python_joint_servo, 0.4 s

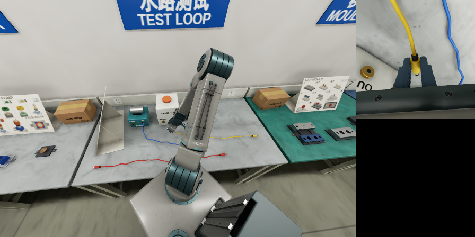R joints 67 41 29 135 12 -1 -78, 389 -199 76, 32 12 -94, -34 94 1, 14. Torso joints 598. Base. Head -42 50. Camera -19 99 805, 48 -43 -77, -67 -74 0
arm.servo_j([1.169, 0.722, 0.500, 2.361, 0.205, -0.019, -1.355])
arm.gripper.move(0.014)
torso.move(0.598)
base.move(0.000, 0.000, 0.000)
head.move(-0.733, 0.871)

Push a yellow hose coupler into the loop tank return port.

arm.servo_j([1.040, 0.700, 0.467, 2.371, 0.400, -0.142, -1.158])
arm.gripper.move(0.000)
head.move(-0.730, 0.871)
